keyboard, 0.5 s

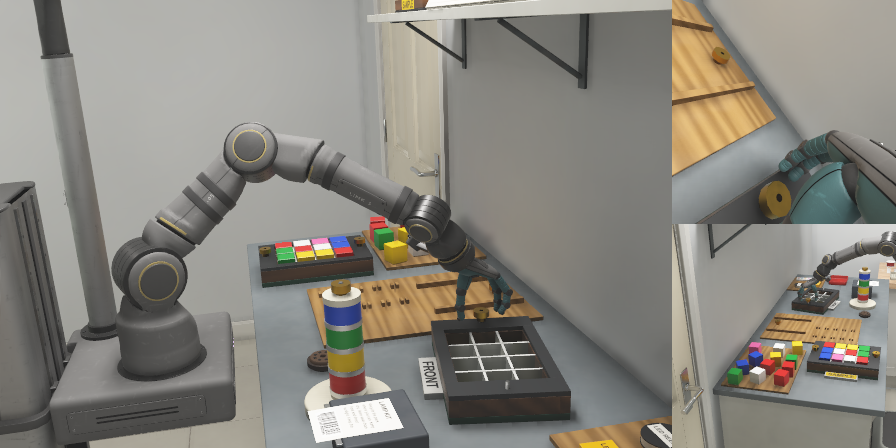R 223 512 1143, -1 100 -1, 94 1 33, 63, tips 13 1 105, 18 77 105, 3 77 105. Base. Camera 1493, -2 28 96, 100 7 0

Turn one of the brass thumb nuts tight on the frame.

> d1 s1 q47
